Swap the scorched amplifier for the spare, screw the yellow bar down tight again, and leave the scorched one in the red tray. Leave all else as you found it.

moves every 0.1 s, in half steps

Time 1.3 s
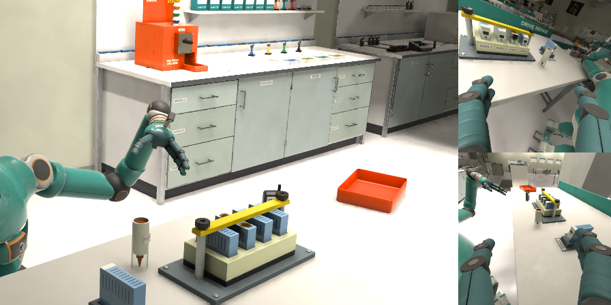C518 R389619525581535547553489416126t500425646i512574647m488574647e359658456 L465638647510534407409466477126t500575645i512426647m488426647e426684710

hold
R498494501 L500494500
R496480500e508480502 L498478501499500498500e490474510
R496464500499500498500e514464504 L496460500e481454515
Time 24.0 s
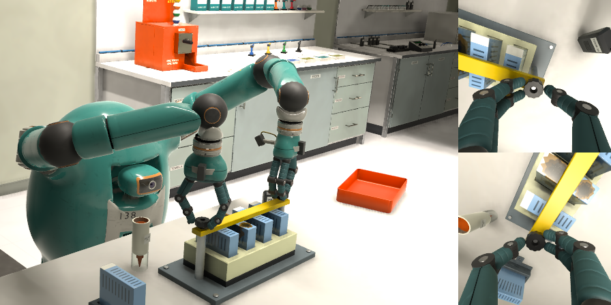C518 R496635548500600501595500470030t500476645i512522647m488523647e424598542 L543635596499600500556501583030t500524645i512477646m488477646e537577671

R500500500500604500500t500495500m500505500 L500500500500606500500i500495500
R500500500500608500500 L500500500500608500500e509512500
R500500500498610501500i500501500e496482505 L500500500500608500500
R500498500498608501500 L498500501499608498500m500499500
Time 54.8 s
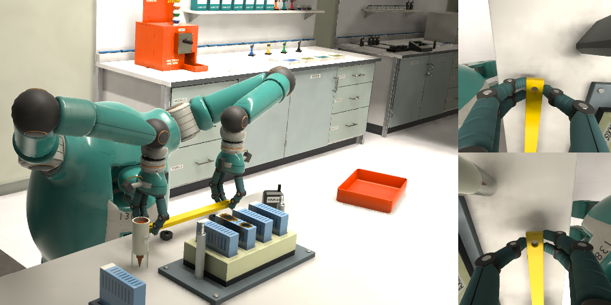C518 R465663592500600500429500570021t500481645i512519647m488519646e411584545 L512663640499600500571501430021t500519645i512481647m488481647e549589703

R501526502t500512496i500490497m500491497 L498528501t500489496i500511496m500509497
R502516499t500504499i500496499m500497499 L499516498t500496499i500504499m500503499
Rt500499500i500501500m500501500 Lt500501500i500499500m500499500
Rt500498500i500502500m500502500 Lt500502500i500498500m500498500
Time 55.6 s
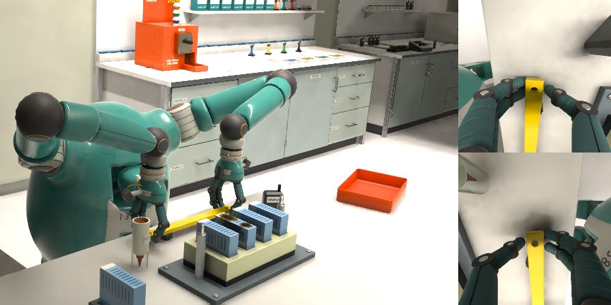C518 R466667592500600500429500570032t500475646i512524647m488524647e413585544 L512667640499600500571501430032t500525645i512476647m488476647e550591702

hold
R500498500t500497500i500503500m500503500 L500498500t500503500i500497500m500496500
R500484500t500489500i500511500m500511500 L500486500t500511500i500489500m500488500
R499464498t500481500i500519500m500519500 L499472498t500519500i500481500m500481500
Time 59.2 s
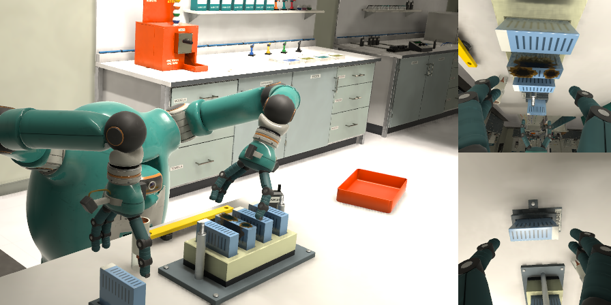C518 R460636502500600500429500570113t500434646i512564646m488564646e396592538 L514634567464586465571501430113t500565645i512436647m488436647e543594662

R501516502t500499500i500502500m500502500 L501516502t500502501i500498500m500498500
R501532502t500501500i500501500m500501500 L499530503t500500501i500499500m500499500
R503540501t500501500i500500501 L499540503
R500540500i500499500m500499500 L500540500t500499500i500501500m500501500e505508504
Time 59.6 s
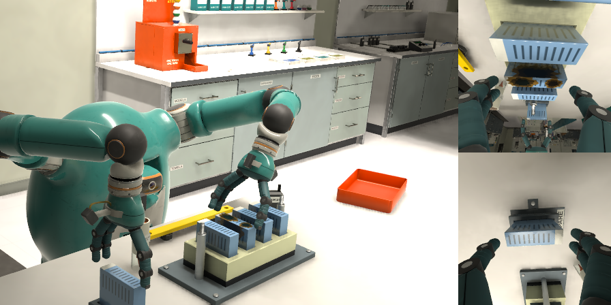C518 R461641502500600500429500570114t500434645i512566647m488565646e395594537 L514639567464586465571501430115t500566646i512435647m488435647e544596662

R500538500 L500540500e504510503
R500532500t500504500i500496500m500495500 L498532501t500496500i500504500m500504500
R501522502i500495500m500494500 L500522500t500496500i500505500m500505500
R500510500t500504500i500495500 L502510499t500496500m500505500
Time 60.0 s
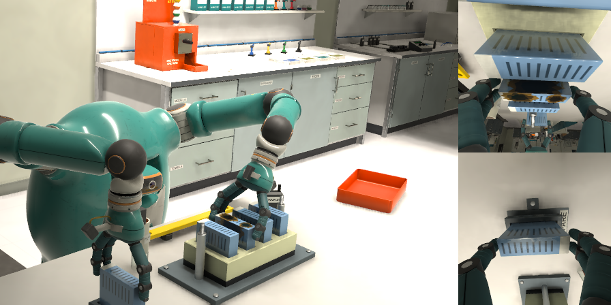C518 R461648503500600500429500570107t500437646i512562647m488561646e394596537 L514646567464586465571501430108t500563646i512438647m488438647e545598662

Rt500503500i500495500m500494500 L500502500i500505500m500505500
Ri500495500m500494500 Lt500498500i500505500m500505500
Rt500502500i500495500m500494500 Lt500498500i500505500m500505500
Rt500498500i500495500m500499500 Lt500497500i500505500m500505500
Rt500505501i500495501m500494501 Lt500495501m500505501
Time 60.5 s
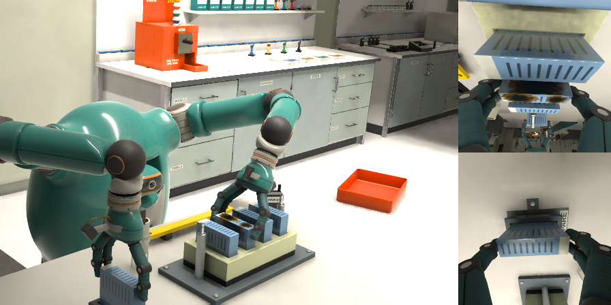C518 R461648502500600500429501570100t500439645i512556646m488556646e394596537 L514646567464586465571501430100t500560646i512444646m488444646e545598662

Rt500522501i500485501m500483501 Lt500479501i500516501m500516501
R500498500t500538498i500474500m500472499 L502498499t500464499i500527500m500528500
R500496500t500542496i500470498m500468498 L502496499t500459496i500532498m500532498
R500494500t500543495i500467497m500466497 L500494500t500459495i500534498m500535497
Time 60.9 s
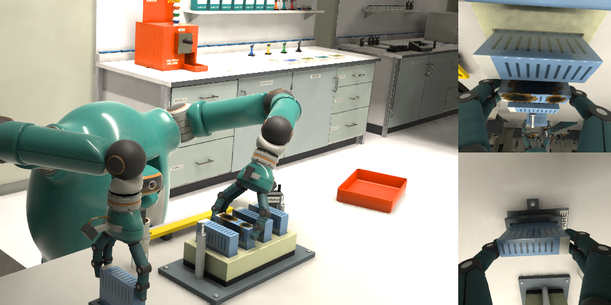C518 R461648502500600500429500570096t500442646i512555647m488555646e394596537 L514646567464587465571501430096t500557646i512444647m488444647e545598662

R501484502 L501486502
R501474502 L502474504
R501464502 L501460502
R498458501 L501450502
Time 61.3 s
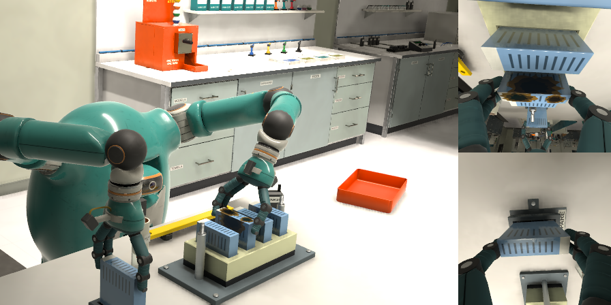C518 R461644502500600500429500570095t500442646i512555647m488555646e395595537 L515643567464587465571501430096t500557646i512444647m488444646e545597662

R501458502 L501446502
R502458504 L501434502
R506452506 L501416502
R506444506 L502400504
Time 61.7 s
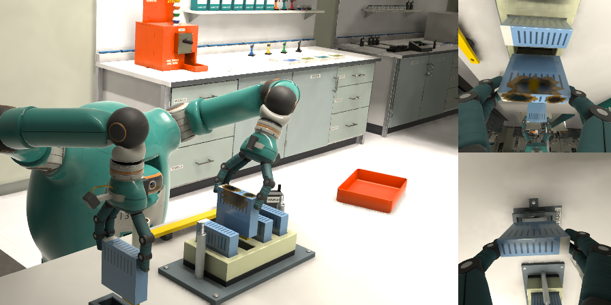C518 R461632503500600500429501570095t500442646i512555647m488555646e397591539 L515626568464586464571500430096t500557646i512444647m488444646e542591662

R507438510 L509408513501502497500
R508434511 L523414526498504492500
R514432517 L543448554497510486500
R521434525 L560486577496516480500
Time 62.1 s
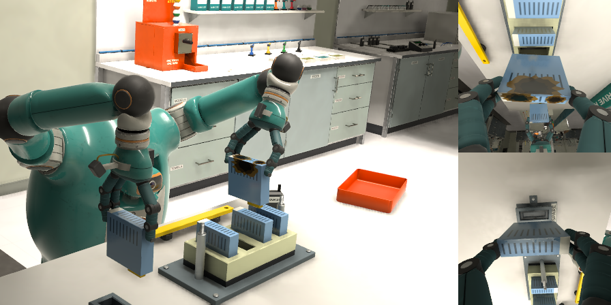C518 R463620505500600500429500570095t500442646i512555647m488555646e402587541 L520612573468588465568495427096t500557646i512444647m488444646e540584666

R531446536 L570510587497518477500
R538458545 L573512588497518477500e527502583
R541472550 L569512585497518477500e523504583
R542482552e526482518 L566512585498518476500e519508581
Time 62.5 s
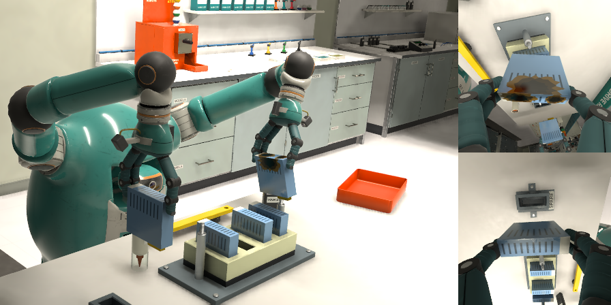C518 R471611514500600500429500570095t500442646i512555647m488555646e409582545 L536615592479591465556482419096t500557646i512444647m488444646e546585684

R545490553 L566512585500518475500e513510575
R547492557 L567508586498518476500e509512579
R547500557 L569516585501518477500e506514574
R546498555 L569514585501520477500e501512572
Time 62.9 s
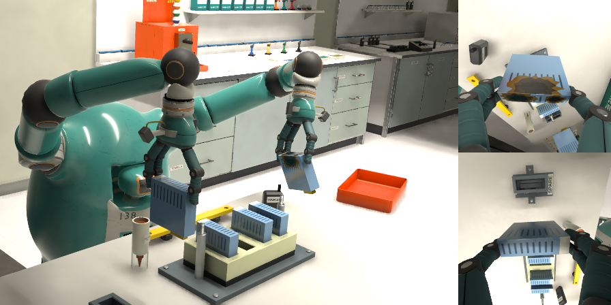C518 R482610528500600500429500570095t500442646i512555647m488555646e415580548 L553618613493594466537471412096t500557646i512444647m488444646e549588701

R546498555 L567512586501520477500e498514572
R544498556 L567510586501518477500e494516572
R544498556 L566512585504518477500e492518566
R544494556 L568510584504518477500e487514564
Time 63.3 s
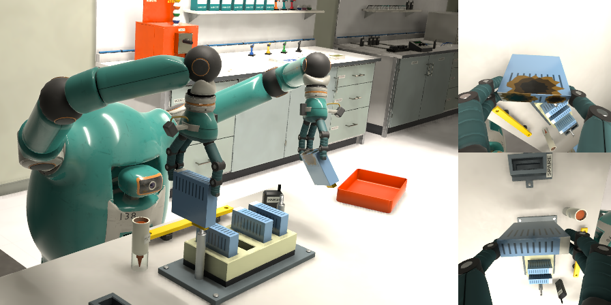C518 R492610540500600500429500570095t500442646i512555647m488555646e422578552 L568621631504594468519467407096t500557646i512444647m488444646e547592717

R546498555 L569514585504518477500
R546498555 L569512585505518475500
R546498555 L566512585505520477500
R546498555 L566512585505520477500
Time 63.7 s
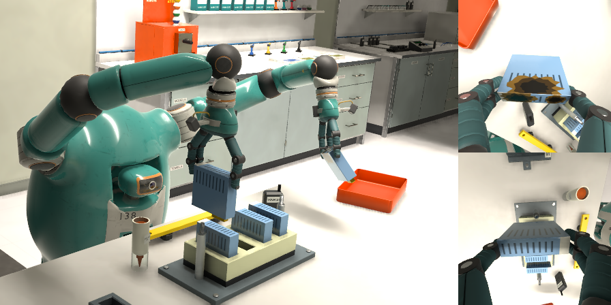C518 R502610552500600500429500570095t500442646i512555647m488555646e431578557 L584625650516594469500469405096t500557646i512444647m488444646e544595730

R546498555 L567512586505518477500
R543498554 L569512585505518477500
R539504551 L568512584507518476500
R535512543 L566512585508518477500
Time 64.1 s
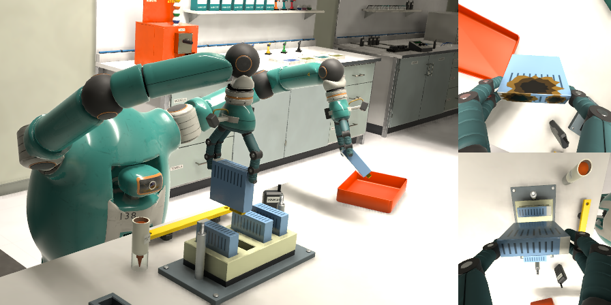C518 R512611563500600500429500570095t500442646i512555647m488555646e440578565 L599628668528591470482475405096t500557646i512444647m488444646e539599740

R525524530 L566512585510518476500
R514532517 L566514585510518476500
R505536509 L565520583510518476500
R499538503 L563530582510518476500
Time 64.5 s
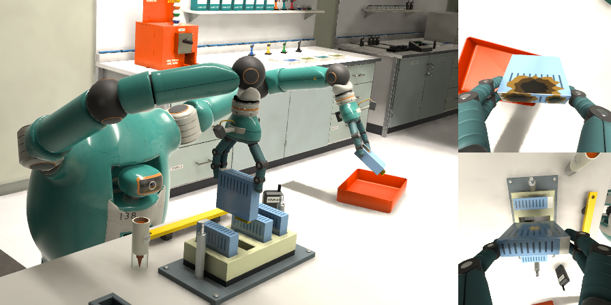C518 R515618567500600500429500570095t500442646i512555647m488555646e443580565 L613632684538588472468484407096t500557646i512444647m488444646e535600746

R498540501 L559542575512516475500
R498538501 L552550567510516476500
R497532499 L539546551508514482500
R499524498 L525536537507508487500
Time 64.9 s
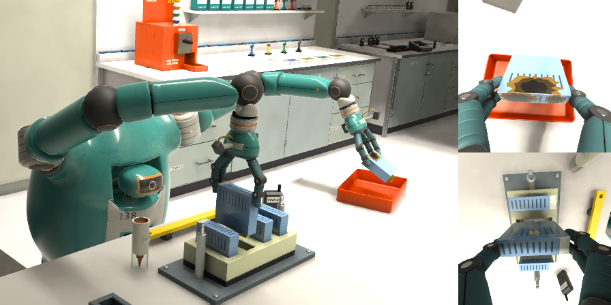C518 R515626567500600500429500570095t500442646i512555647m488555646e441583561 L625642699548584473455497411096t500557646i512444647m488444646e531601750

R498512501 L510518515
L502504504501502497500
hold
hold
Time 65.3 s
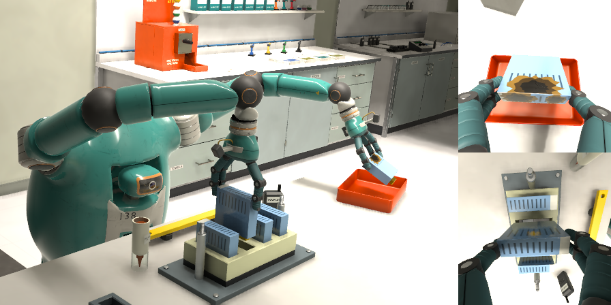C518 R515628567500600500429500570095t500442646i512555647m488555646e441584561 L626645701550583473453500412096t500557646i512444647m488444646e531602751

R499512498 L504504498
R500524500 L511512496
R499526498 L513520495
R500518500 L510524497
